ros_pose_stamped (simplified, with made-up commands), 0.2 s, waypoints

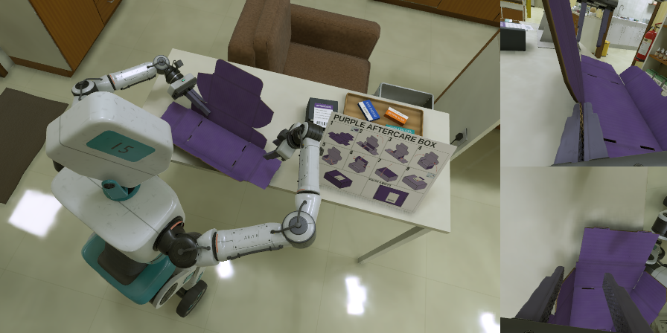R 529 -216 94, 1 44 -90, -100 -6 -4, 60. L 536 99 61, -6 -94 -34, -94 -6 33, 3. Base. Camera -35 -457 1165, 38 22 -90, 59 -81 5
right_pose: {position: {x: 0.5285, y: -0.2155, z: 0.0944}, orientation: {x: -0.714, y: 0.663, z: 0.148, w: 0.169}}
right_gripper: {position: 0.0596}
left_pose: {position: {x: 0.5359, y: 0.0986, z: 0.0613}, orientation: {x: 0.659, y: -0.486, z: 0.311, w: 0.482}}
left_gripper: {position: 0.0026}
base: {forward: 0.0000, left: 0.0000, turn_left: 0.000}

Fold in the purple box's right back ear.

right_pose: {position: {x: 0.5290, y: -0.2157, z: 0.0938}, orientation: {x: -0.714, y: 0.663, z: 0.146, w: 0.171}}
left_pose: {position: {x: 0.5352, y: 0.0986, z: 0.0524}, orientation: {x: 0.633, y: -0.524, z: 0.362, w: 0.440}}
left_gripper: {position: 0.0000}
base: {forward: 0.0002, left: -0.0001, turn_left: 0.000}
